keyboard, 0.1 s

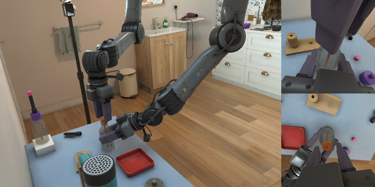R -169 411 796, 0 100 -1, -72 1 69, 40. L -173 494 792, -90 43 11, 12 0 99, 50. Base. Camera 555, -3 39 92, 100 8 0

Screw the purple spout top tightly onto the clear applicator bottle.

R> d4 r5 w17 q5 z16 L> x9
